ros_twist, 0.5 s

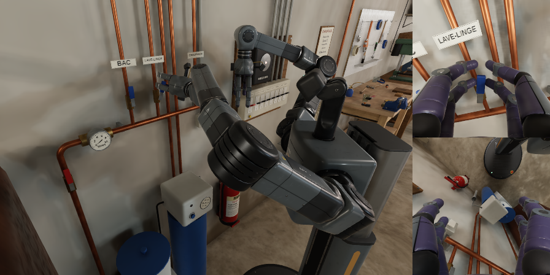R 295 -344 1398, 0 0 -100, 0 100 0, 151, tips 22 -87 176, 22 87 176, -22 87 176, -22 -87 176. L 639 -293 1483, 71 -71 0, -67 -67 -31, 14, tips 22 17 176, 22 -16 176, -22 -18 176, -22 17 176. Camera 394 678 1722, 6 -88 -47, -100 -6 0

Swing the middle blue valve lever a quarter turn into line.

right_twist: {linear: {x: 0.000, y: 0.000, z: 0.000}, angular: {x: 0.00, y: 0.00, z: 0.00}}
right_gripper: {position: 0.151}
right_thumb: {thumb_x: 0.000, thumb_y: 0.000, thumb_z: 0.000}
right_index: {index_x: 0.000, index_y: 0.000, index_z: 0.000}
right_middle: {middle_x: 0.000, middle_y: 0.000, middle_z: 0.000}
right_ring: {ring_x: 0.000, ring_y: 0.000, ring_z: 0.000}
left_twist: {linear: {x: 0.038, y: 0.038, z: 0.006}, angular: {x: -0.50, y: 0.50, z: 0.00}}
left_gripper: {position: 0.014}
left_thumb: {thumb_x: 0.000, thumb_y: 0.000, thumb_z: 0.000}
left_index: {index_x: 0.000, index_y: 0.000, index_z: 0.000}
left_middle: {middle_x: 0.000, middle_y: 0.004, middle_z: -0.001}
left_ring: {ring_x: 0.000, ring_y: -0.002, ring_z: 0.000}
